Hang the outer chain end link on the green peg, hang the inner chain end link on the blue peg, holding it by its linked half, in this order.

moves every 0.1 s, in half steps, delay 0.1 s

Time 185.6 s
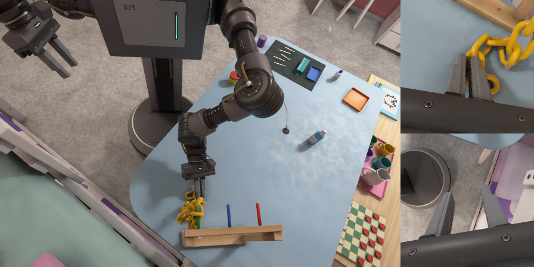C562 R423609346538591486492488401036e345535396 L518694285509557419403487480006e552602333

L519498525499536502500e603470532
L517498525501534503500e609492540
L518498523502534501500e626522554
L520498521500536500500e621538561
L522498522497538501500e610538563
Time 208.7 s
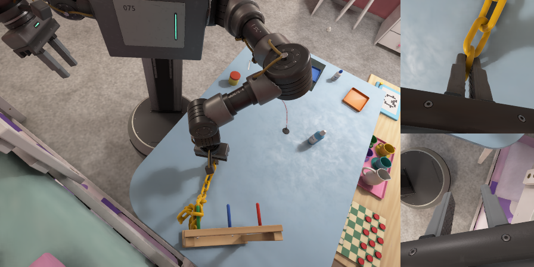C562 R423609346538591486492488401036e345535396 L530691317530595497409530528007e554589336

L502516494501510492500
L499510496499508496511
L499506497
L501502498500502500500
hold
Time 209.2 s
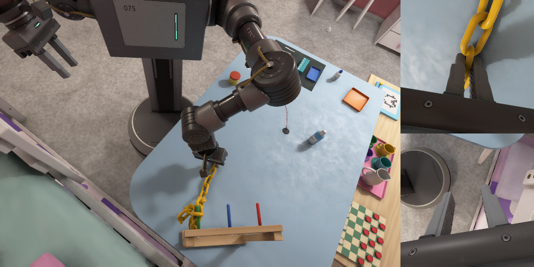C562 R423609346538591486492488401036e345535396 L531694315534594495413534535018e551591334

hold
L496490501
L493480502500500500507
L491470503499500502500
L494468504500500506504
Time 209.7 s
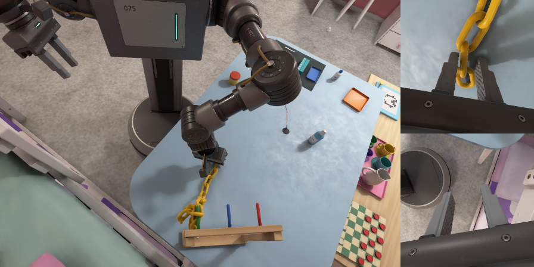C562 R423609346538591486492488401036e345535396 L530692315534594495413534535025e551590335

L502474507498500518500
L510484509497500528504
L516490509495502534500
L518492508495502536504
L516492509496502537500
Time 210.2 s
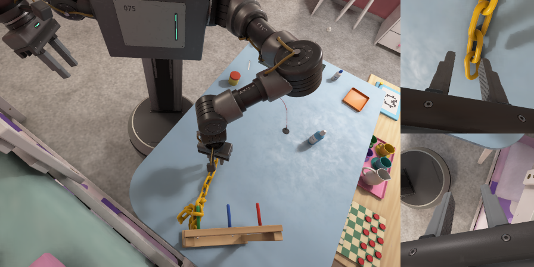C562 R423609346538591486492488401036e345535396 L531687317515599492408517535037e572586342

L516492509496502537503e609508561
L515490511496502539500
L517490512495502536504
L518490510495502536500
L518490510496502537504
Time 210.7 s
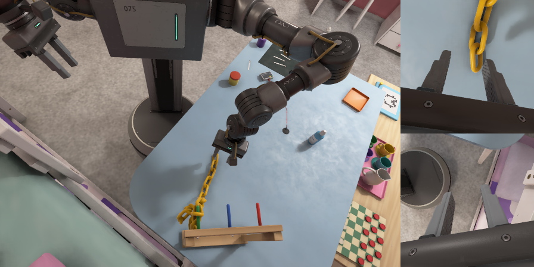C562 R423609346538591486492488401036e345536397 L535684320483598488408489537044e596591358

L516490509496500537500
L516488509495500536500
L514490509496502530500
L511492506497502522500
L506494502
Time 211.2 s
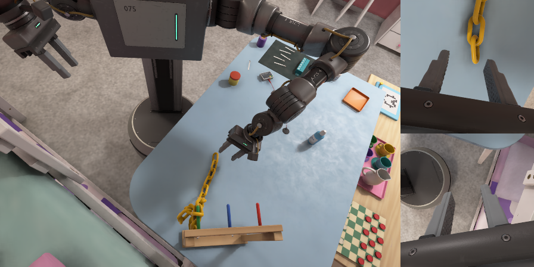C562 R423609346538591486492488401036e345536397 L539682322456589486415464539048e611598375

L502498501499500504503
hold
hold
hold
hold
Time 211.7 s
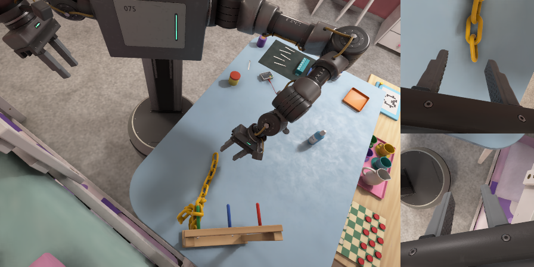C562 R423609346538591486492488401036e345536396 L540681322453587485416461539051e612599376

hold
L496504501501492503466
L490508499502484507500
L488512498505476512500
L487514496503470516500
L485516495503466516500e510522514
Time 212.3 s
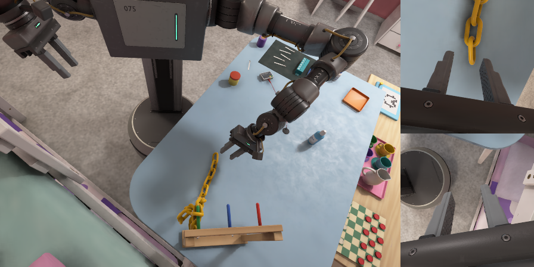C562 R423609346538591486492488401036e345536397 L538683322450585481415456528022e613602378

L485516495503468516500e507518511
L482522492503476511500
L480528491502486507500
L478530489
L482526492
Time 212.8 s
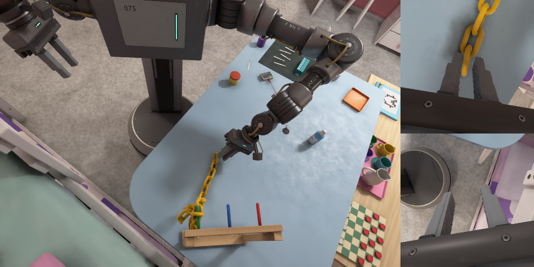C562 R423609346538591486492488401036e345535396 L533689320447580472416447509017e613607376

L487518494
L493512496
L497506497
L498502499
hold
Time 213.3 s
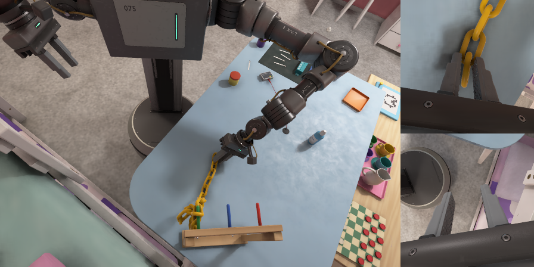C562 R423609346538591486492488401036e345535396 L531692319447580472416447509017e611609374

L499500502500500500483
hold
L500500500
hold
hold
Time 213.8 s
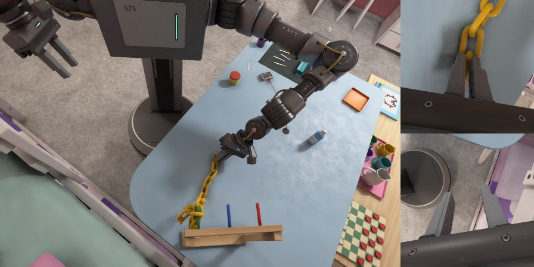C562 R423609346538591486492488401036e345535396 L531692319447580472416447509007e611609374

hold
hold
L499484497499504497500
L499466496499510496500
L496446492500516494500
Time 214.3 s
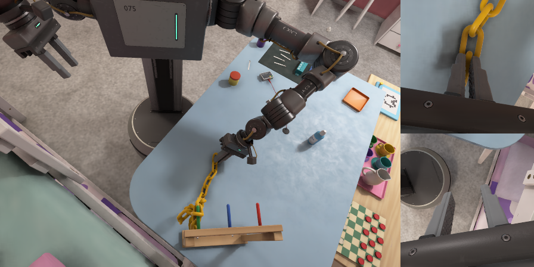C562 R423609346538591486492488401036e345535396 L531691318447580473415448511007e611607374

L495438490501520492500
L495444490497524489500
L497456489497530484500
L497466491495532482500e472452470
L495468488495534482500
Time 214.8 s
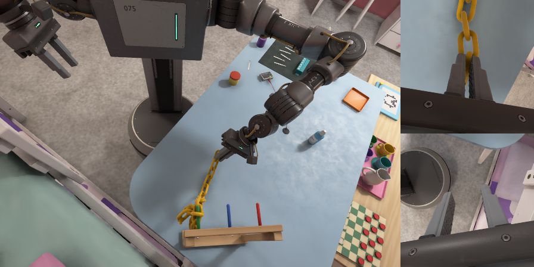C562 R423609346538591486492488401036e345535396 L530678316450585482415457530007e606596368

L495470490495534482500
L495470488495534482500
L497470489494534481500
L496470486494534481500
L496470486494532481500
